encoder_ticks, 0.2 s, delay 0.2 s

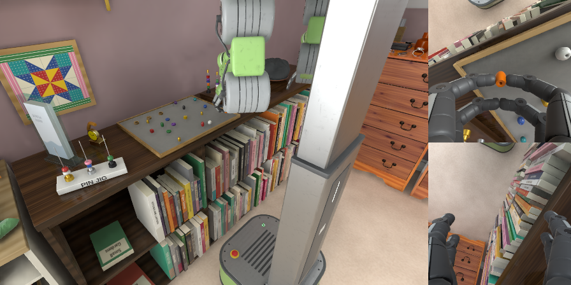R joints 62 -28 77 62 123 144 36, 252 -526 85, 0 0 -100, 91 41 0, 126, tips 18 -74 147, 18 74 147, -18 74 147, -18 -74 147. L joints -42 -20 72 51 35 -114 -36, 424 -92 47, 16 -7 -98, 42 91 0, 10, tips 18 14 130, 18 -12 130, -18 -7 128, -18 7 128. Torso joints 778. Base. Camera -303 665 549, 61 -57 -55, -69 -72 -3
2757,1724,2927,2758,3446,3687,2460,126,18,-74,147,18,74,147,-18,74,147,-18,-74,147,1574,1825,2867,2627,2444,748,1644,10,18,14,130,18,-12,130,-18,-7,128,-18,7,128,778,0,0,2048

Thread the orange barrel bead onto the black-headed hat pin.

2757,1726,2925,2757,3446,3686,2461,126,18,-74,147,18,74,147,-18,74,147,-18,-74,147,1723,1705,2952,2711,2508,671,1558,0,18,10,128,18,-6,128,-18,-5,127,-18,5,127,778,0,0,2048
